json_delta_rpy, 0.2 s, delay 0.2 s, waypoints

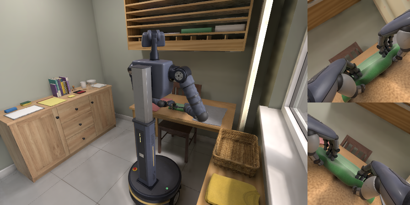R 472 -84 66, 48 27 -83, 80 26 54, 21, tips 15 29 125, 21 65 126, 4 65 126, -12 66 121, -28 69 110. L 457 44 65, 53 -15 -84, -84 8 -54, 22, tips 15 -28 125, 21 -64 126, 4 -65 126, -13 -67 121, -28 -68 109. Base. Camera -924 -710 788, 74 55 -39, 59 -81 -3

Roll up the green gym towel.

{"right": {"position": {"x": 6.8, "y": -2.5, "z": 6.0}, "rotation": {"roll": -1.9, "pitch": 13.6, "yaw": -0.3}, "grip": 0.00, "thumb": {"thumb_x": 0.0, "thumb_y": 8.6, "thumb_z": -0.3}, "index": {"index_x": 0.0, "index_y": -9.8, "index_z": -0.4}, "middle": {"middle_x": 0.0, "middle_y": -9.1, "middle_z": -0.3}, "ring": {"ring_x": 0.0, "ring_y": -8.1, "ring_z": 0.0}, "little": {"little_x": -0.1, "little_y": -9.2, "little_z": 0.0}}, "left": {"position": {"x": 6.0, "y": 1.9, "z": 6.0}, "rotation": {"roll": -1.9, "pitch": 13.8, "yaw": -0.2}, "grip": 0.00, "thumb": {"thumb_x": 0.0, "thumb_y": -8.8, "thumb_z": -0.4}, "index": {"index_x": 0.0, "index_y": 10.4, "index_z": -0.3}, "middle": {"middle_x": 0.0, "middle_y": 9.5, "middle_z": -0.4}, "ring": {"ring_x": 0.0, "ring_y": 8.1, "ring_z": 0.0}, "little": {"little_x": 0.0, "little_y": 8.2, "little_z": 0.0}}, "base": {"forward": -0.4, "left": -0.1, "turn_left": 0.0}}
